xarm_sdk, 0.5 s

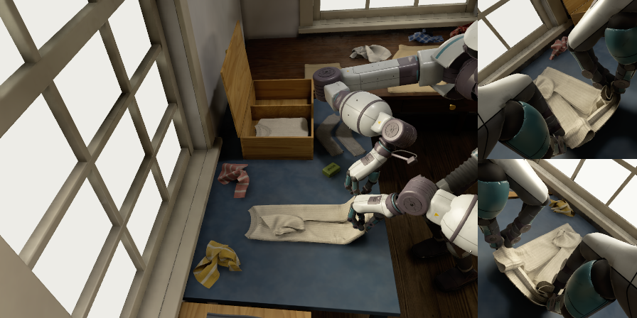R 614 69 101, 4 5 -100, 100 -8 4, 0, tips 22 45 154, 29 65 155, 5 63 155. L 666 193 105, 1 -7 -100, -76 65 -5, 0, tips 19 -44 154, 25 -64 155, 5 -62 153. Base. Camera 1153 883 1156, -12 -73 -67, -96 26 -11
right.set_servo_cartesian([613.9, 69.2, 101.1, 177.9, -2.8, 85.6])
right.set_gripper_position(0)
right.move_thumb(22.0, 44.9, 153.9)
right.move_index(29.2, 65.2, 154.6)
right.move_middle(4.7, 63.2, 155.0)
left.set_servo_cartesian([665.6, 193.1, 105.2, -176.9, -2.6, -130.7])
left.set_gripper_position(0)
left.move_thumb(19.2, -44.4, 153.7)
left.move_index(25.3, -64.3, 155.1)
left.move_middle(5.1, -62.4, 153.1)
base.move(0.0, 0.0, 0.0)

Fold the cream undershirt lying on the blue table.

right.set_servo_cartesian([635.7, 60.9, 124.3, 178.6, -4.4, 84.4])
right.move_thumb(24.7, 74.4, 142.0)
right.move_index(28.8, 48.5, 147.9)
right.move_middle(6.1, 54.0, 150.4)
left.set_servo_cartesian([686.9, 185.2, 128.0, -177.9, -4.1, -129.4])
left.move_thumb(24.6, -73.4, 143.0)
left.move_index(28.9, -43.2, 147.1)
left.move_middle(6.0, -56.5, 149.9)
